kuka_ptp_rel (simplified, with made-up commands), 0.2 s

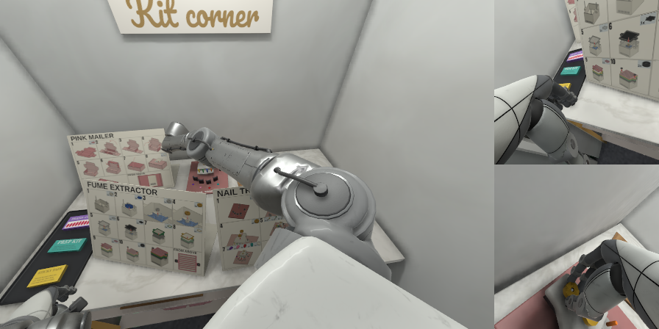R joints 73 31 -108 22 90 -83 123, 747 -511 65, -1 0 -100, -40 -92 0, 15, tips 16 35 134, 28 69 135, 6 64 134, -11 46 60. L joints 13 9 -34 138 -9 -114 34, 468 136 132, 0 0 -100, -100 0 0, 104, tips 9 10 133, 25 -112 135, 6 -113 135, -11 -113 131. Torso joints 795. Base. Head -53 41. Camera 105 -66 662, 45 -60 -66, -79 -61 0

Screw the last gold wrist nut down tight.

R: GRIP(0.7)
R: SET_thumb({thumb_x -3.0, thumb_y -20.2, thumb_z 12.0})
R: SET_index({index_x 2.6, index_y 10.7, index_z 5.0})
R: SET_middle({middle_x 0.0, middle_y 7.4, middle_z 4.4})
L: PTP_REL {A1 -0.02, A2 0.02, A3 0.05, A4 0.01, A5 0.05, A6 0.02, A7 -0.01}
